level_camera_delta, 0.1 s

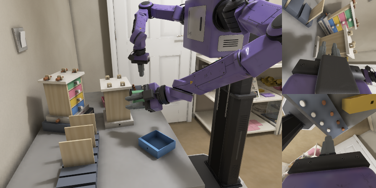R -5 310 1125, 6 98 16, -94 0 35, 0. L -53 305 696, -90 32 29, -5 -75 66, 22. Base. Camera 428, -1 36 93, 100 3 0

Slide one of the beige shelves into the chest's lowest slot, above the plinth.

R500500500500500500501 L474496481476500494500
